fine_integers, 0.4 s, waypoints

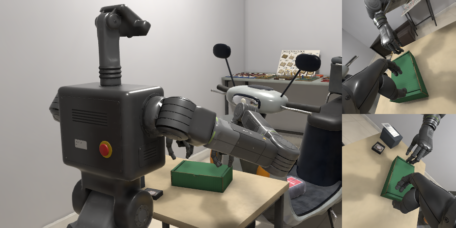R 448 -134 891, 1 -9 -100, 0 100 -9, 30, tips 15 24 124, 24 69 125, 6 69 125, -10 40 66, -21 39 60. L 425 51 901, 8 -14 -99, -37 91 -17, 44, tips 15 -17 125, 24 -75 126, 6 -77 126, -10 -41 66, -21 -39 59. Base. Camera -787 -795 1407, 79 58 -22, 58 -81 -4
44815,-13434,89143,22,31309,-1485,3024,1465,2381,12415,2396,6885,12520,607,6924,12545,-959,3967,6557,-2142,3883,5957,42485,5106,90082,-5962,30183,-2457,4350,1523,-1743,12460,2355,-7470,12579,625,-7717,12561,-960,-4056,6597,-2086,-3884,5921,0,0,0

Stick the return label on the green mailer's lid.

49165,-13863,89183,-2990,31010,-1560,2992,1462,2392,12415,2399,6883,12545,603,6890,12520,-962,4003,6510,-2121,3914,5920,32351,12864,90875,-8504,28562,-6427,2646,1524,-2595,12458,2356,-6655,12579,625,-6641,12520,-963,-4055,6611,-2101,-3892,5894,-1,-2,-1
